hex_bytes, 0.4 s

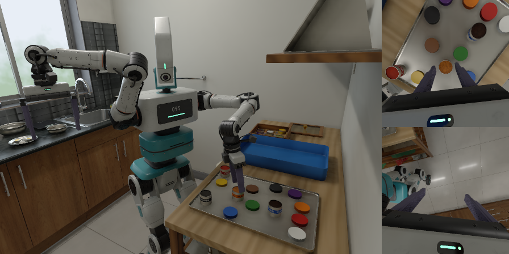R -487 255 757, 0 100 0, -79 0 -61, 128. L 182 541 822, 17 99 3, 18 0 -98, 62. Base. Camera 614, -1 32 95, 100 3 0

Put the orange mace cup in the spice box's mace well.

8008008008008008000007C880496A800800800A63800800800
